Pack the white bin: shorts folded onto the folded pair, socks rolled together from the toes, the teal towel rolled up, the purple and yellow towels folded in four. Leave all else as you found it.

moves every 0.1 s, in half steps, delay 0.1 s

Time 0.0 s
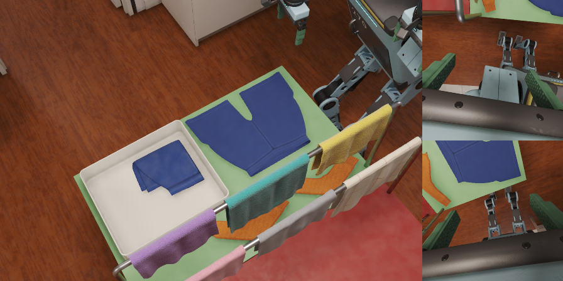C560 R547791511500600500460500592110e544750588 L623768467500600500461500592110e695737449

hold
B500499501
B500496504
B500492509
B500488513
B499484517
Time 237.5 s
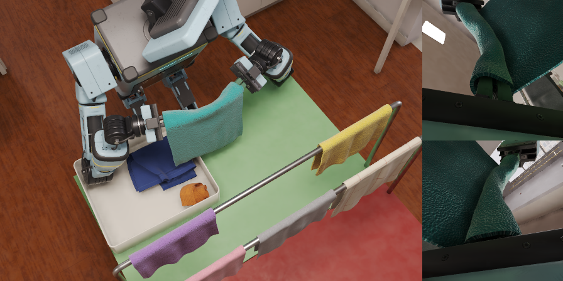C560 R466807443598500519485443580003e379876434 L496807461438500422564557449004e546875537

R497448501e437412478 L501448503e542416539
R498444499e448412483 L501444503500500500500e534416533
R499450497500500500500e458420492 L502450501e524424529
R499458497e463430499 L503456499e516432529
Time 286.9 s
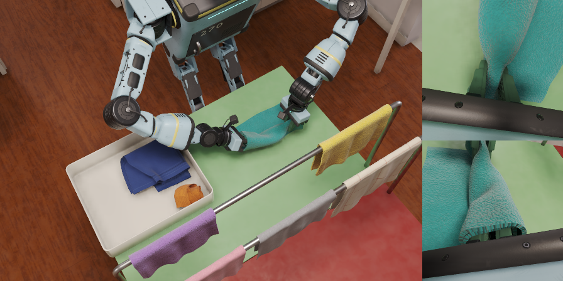C560 R524887466585550517541457420008e414815453 L553891483485598490448500585017e602800541

R495492496511494496500 L505496502
R494490493513492495500 L507494503
R493486490513492495500 L509494504
R493486492513492495500 L508496506501500498505
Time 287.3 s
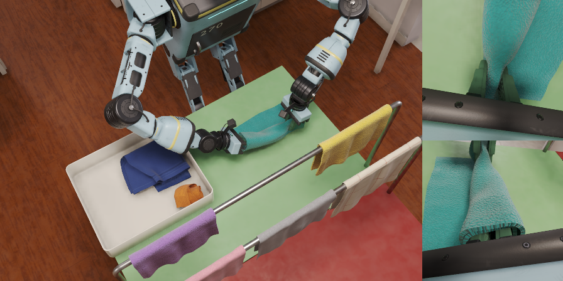C560 R524885465585545526544463418008e416811452 L554890483485598490448501585016e603800542

R494488495515492496500 L510496507501500498505
R493490492515492496500 L514496508
R492490490512494497500 L516498509503500499505e505490504
R491492491510494498500 L516500509
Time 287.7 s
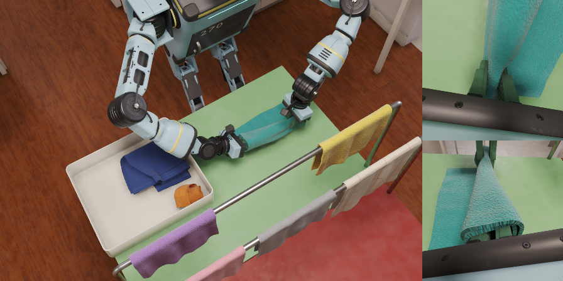C560 R523882465585538536548471418008e420807451 L555889484484598489448501585015e604799543

R489494491507496499500 L516500509
R491494491504498500500 L514500508
R494496495502500501497
hold
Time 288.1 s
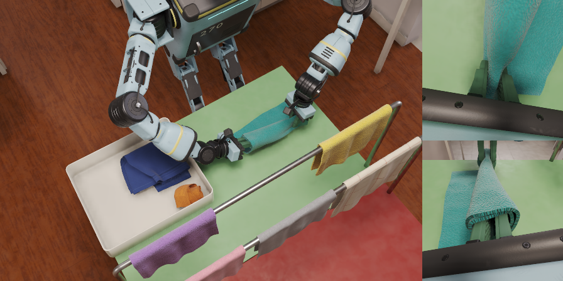C560 R522881463584536541550474418009e421806450 L557888485484598490448500585015e605798545

R496500498500500500500
R498502499500500500505
R498502499
hold
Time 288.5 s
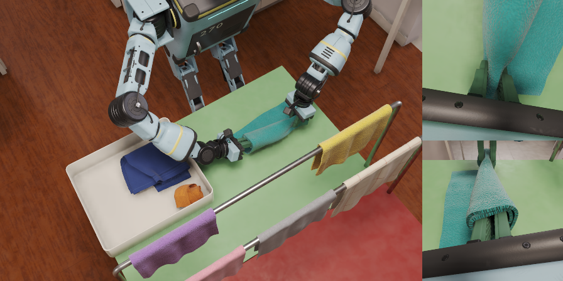C560 R522881463584536540550474418007e421806450 L557889485485598490448500585015e605798545

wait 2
R496500498 L505500504501500498500
R495500498 L509500509
R493498497 L512500508
R495498498 L510500507
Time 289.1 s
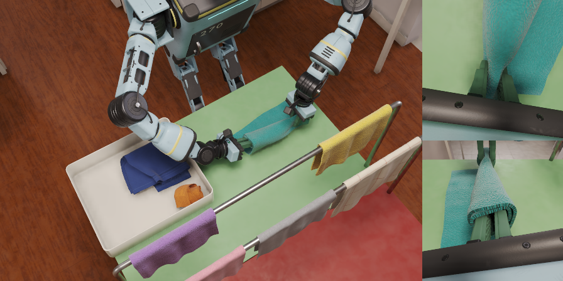C560 R521881463584536540550474417008e421806450 L558889486485598491448500585015e606797545

R495500498 L508500506
R495500498 L509500504
R495500498 L509500504
R495500498 L506500505
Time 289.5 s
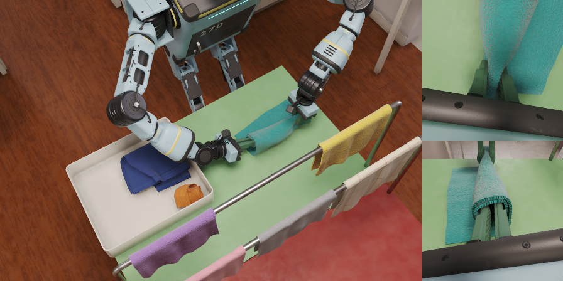C560 R520881462584536540550474417008e420806451 L560889487485598491448500585015e607797547

L505500504
R497500497 L505500502
R495500496 L505500502
R495500498 L505500504
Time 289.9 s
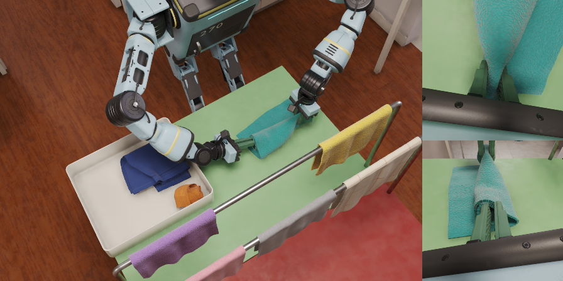C560 R519881462584536540550474418008e419805451 L562889488485598491448500585015e608797548

R495500498
hold
R499500497
hold
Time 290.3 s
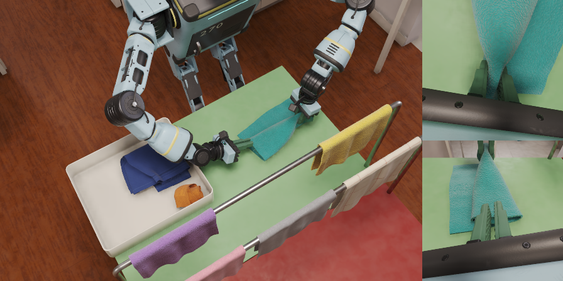C560 R518881461584536540550474418008e418805451 L562889489485598491448500585015e609797549

hold
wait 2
R500498500502502501500
R503496499504502500500
R507492499506504501500
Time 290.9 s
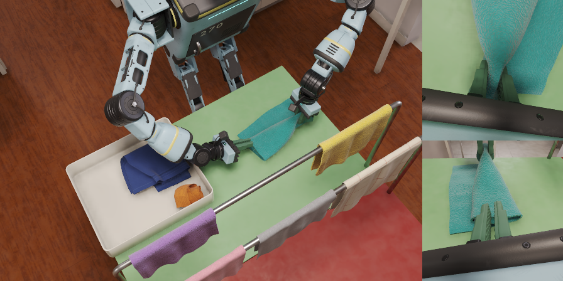C560 R518880461584536540550475417008e418805451 L562889489485598491448500585015e609797549

R510490498511506500500e507496499
R512488497513508499500e507496499
R515486496517510501500e507498499
R516484494519514502500e503498499 L500500500
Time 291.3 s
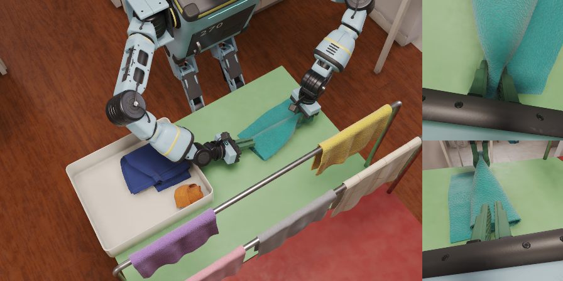C560 R520878460586532539546483413008e419804451 L562889489485598491448500585015e609797549

R519482493522514501500e503498499
R521480492526516501500e507500499
R525476489530518501500e507498499
R525476489532518501500e507498499
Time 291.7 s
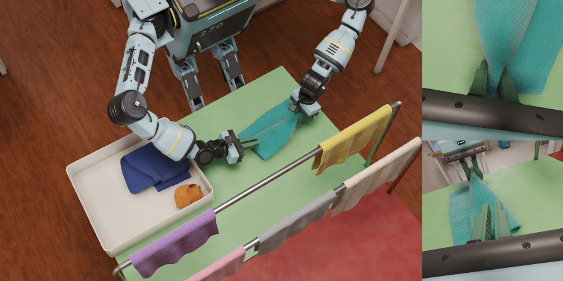C560 R525874459590527534535500406008e421804450 L562888488485598491448500585015e609797549

R525476489535518500500e507500499
R526472485538520499500e507498499
R528472482541522501500e507498499
R527472479543522502500e512498499
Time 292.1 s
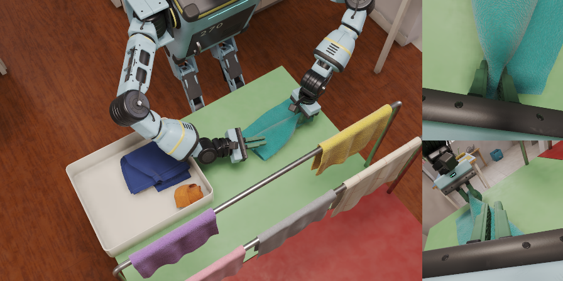C560 R531868456595519527521528406008e423804450 L562889489485598491448500585015e609797549

R527472479546524501500e512496499
R528474477551524499500e512498499
R528476477553524500500e512500499
R527474475554524498500e512498499
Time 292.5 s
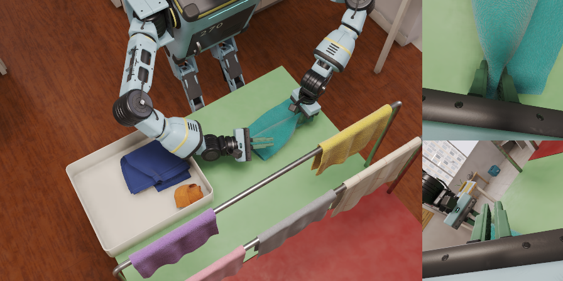C560 R537862451598512515505561421008e425803450 L562889489485598491448500585015e609797549

R523476473556526497500e512496499
R523480473560526498500e512496499
R524482471563526497500e513496499
R520486470563526496500e513498499
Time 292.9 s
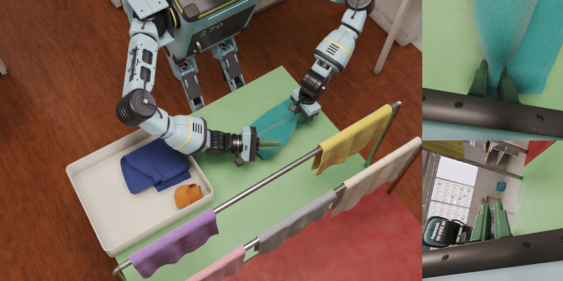C560 R542857446600507500493589456008e428802449 L562889489485598491448500585015e609797549

R518490471563526496500e513498499
R517494472566528495500e513496499
R516496474569528494500e513496499
R512502477569528494500e513496499
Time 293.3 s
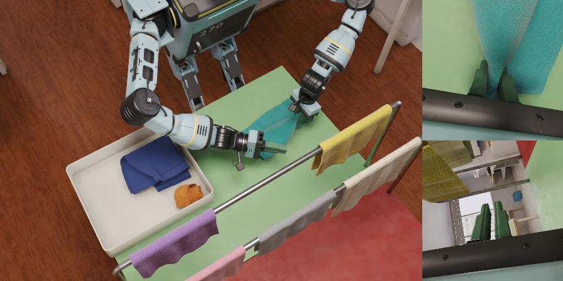C560 R547855439598508483493599507008e431802449 L562889488485598491448500585015e609797549

R510506478569528494500e518494499
R509508480569530492500e513494499
R506514483569530492500e515496500
R502518486569530492500e515494500
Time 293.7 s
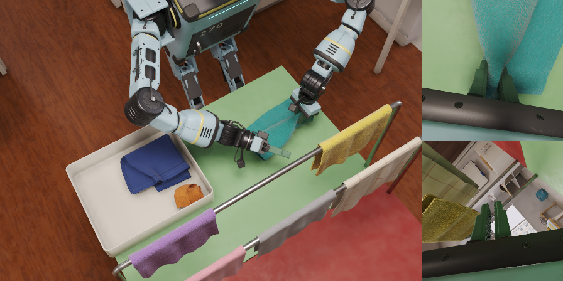C560 R549856435594517469505581558008e434801449 L562889489485598491448500585015e609797549

R501518487569532492500e515494500
R498522490569534492500e515494500
R493522492568536491500e511494500
R489524495568538491500e506494501
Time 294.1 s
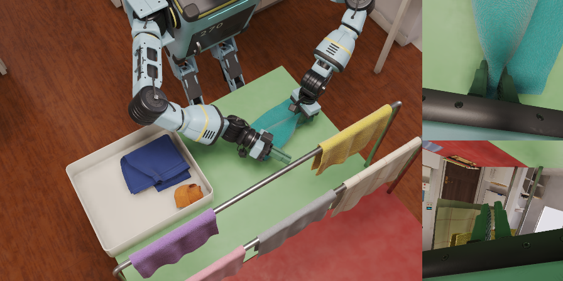C560 R549861433586531460527540588008e437799449 L562889489485598491448500585015e609797549

R488526497568538491500e506494501
R486526498566540490500e504494500
R482524501563540491500e504494500
R481522503561542490500e500494500
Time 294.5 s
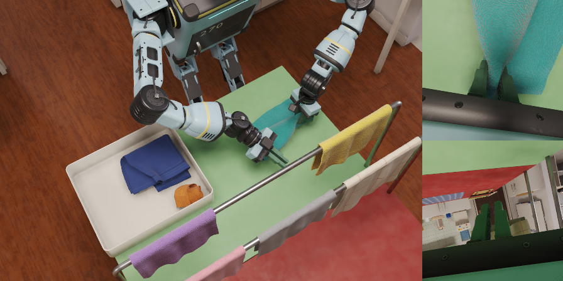C560 R546866432576548456554491583008e438799449 L562889489485598491448500585015e609797549

R479520504561542490500e496494500
R478522510559542491500e496494500
R479518513557542490500e496494500
R482514516556542492500e494494499
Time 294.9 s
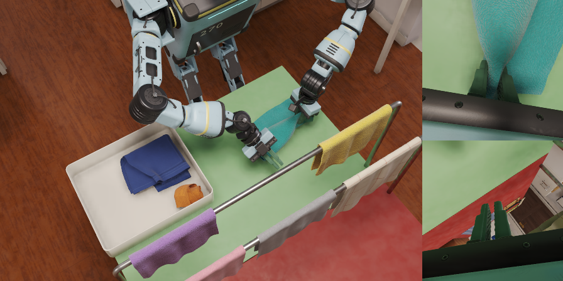C560 R542870433566563459574454549008e438798449 L562889488485598491448500585015e609797549

R483512519554540491500e494494499
R484510521552540492500e496492500
R486506522551538494500e496492500
R487506525548536495500e496494500
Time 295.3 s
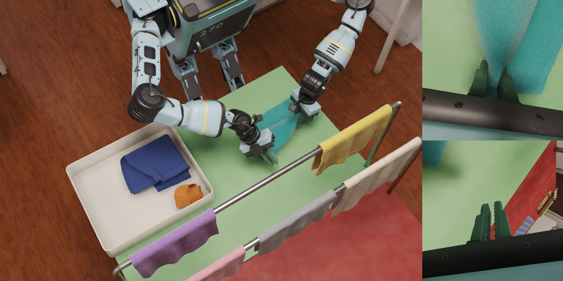C560 R538873437559575468579439502008e437796449 L562888488486598491448500585015e609797549

R490504526546536496500e494496499
R492500527544534496500e496496500
R494500528541532497500e496496500
R495496526538530498500e500496500
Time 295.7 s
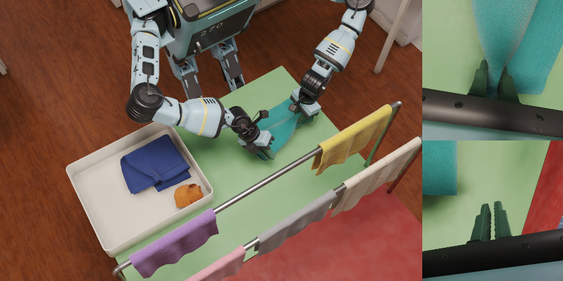C560 R536873443555582481572443460008e435796449 L562889488485598491448500585015e608797549

R495496526536528499500e494496499
R497494527534526498500e496498500
R497492525531524499500e496496500
R498494523529522500500e500498500
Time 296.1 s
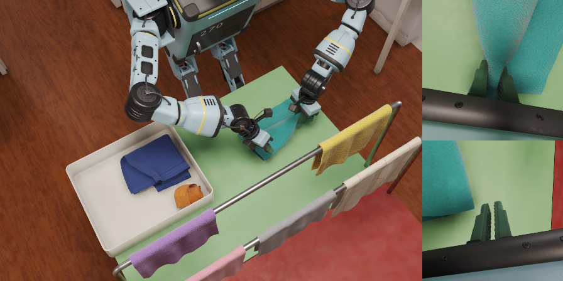C560 R535872449553585493559457432008e434795449 L562888488485598491448500585015e609797549

R499494522526520501500e500498500
R501492518524518500500e496498500
R500492515522516501500e500500500
R500494515517512501500e500500500
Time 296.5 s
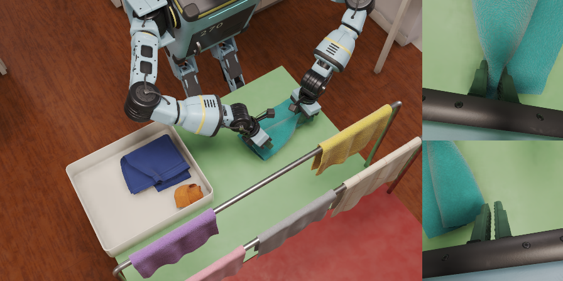C560 R535870453552585502548472417008e434794449 L562889488485598491448500585015e609797549

R501494513513510499500e500498500
R500494509512508499500
R499496506509506500500
R500498504506504501500
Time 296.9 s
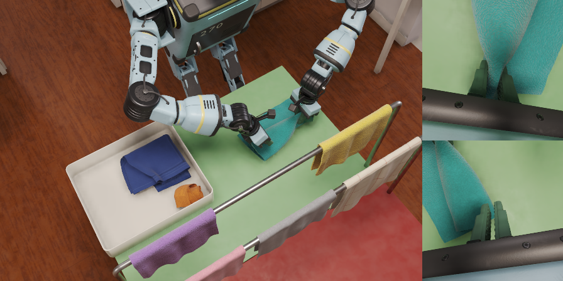C560 R535869456552585507542481411008e433794449 L562889489485598491448500585015e609797549

hold
hold
R502494496503498503504 L501496498495500496500
R505488494506498505510 L502492496490500493500
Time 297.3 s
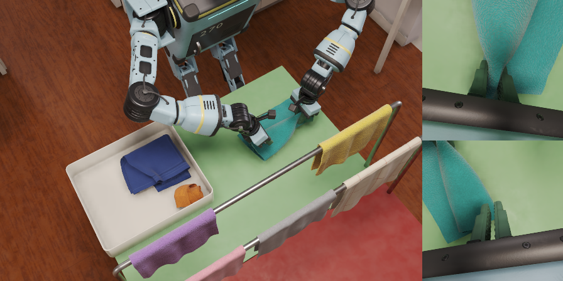C560 R535869456552585508541484410008e433794449 L562889488486599490448501585015e609797549

R509482489512496508500 L502486495483500490500
R512478488516494509507 L503482493477500488500e502474505
R512474488516492509500 L504482491476500485505
R511476490515492511507 L504482491476500485500
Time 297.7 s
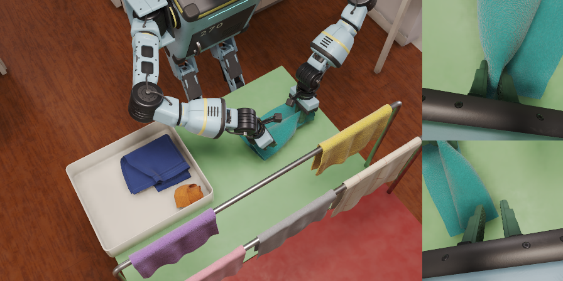C560 R537865453546587518545495411025e436795449 L563885487494597477448517584015e609793550

R511478490515492511500 L504484491476500485500
R514478493515494511507 L505484489474500484500
R511480496517494512500 L505486489473502486505
R510482498516494509505 L504486491475502487500
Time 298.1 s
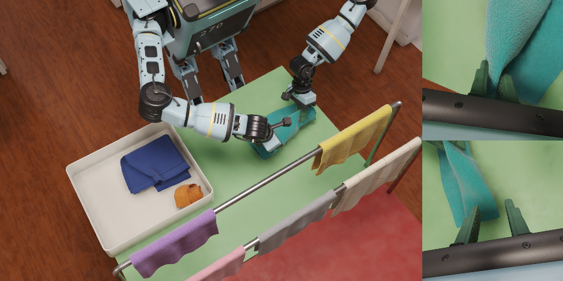C560 R539860451537588530549509413039e443796450 L564882485505591459452538579014e610792551

R509486500510494507500 L504488491476500485500
R506488501506496505506e524492504 L505490489474500484500
R508490501505500504500 L505490489474500484500
R508490501503500503506 L505490489474500484500e497520497
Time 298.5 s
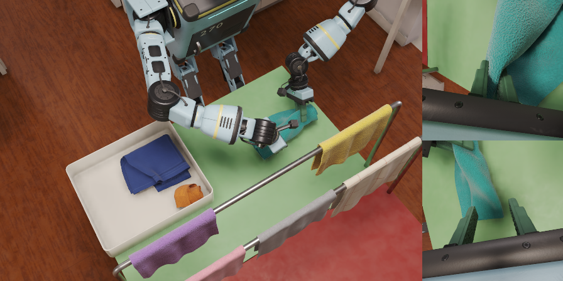C560 R541857451531587538552518416050e449796451 L565879483515581443457557570014e611796552

R507494503502500505500 L505490489473500486500e499520497
R510492502500500504505 L503490488475500487500
R511494505 L506492487476500485500
R512492503501500503506 L507490485474500484500
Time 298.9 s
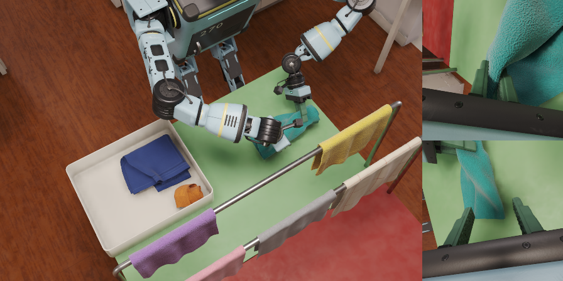C560 R543855452528587540551521417061e453795452 L566877480523567430464573558014e611800552

R514494504503500503500 L506490487474500484500
R515494507501500503505 L506490487474500484500
R513494506501500503500 L507492485474500484505
R513494506501498503506 L506492487475500487500e494536499
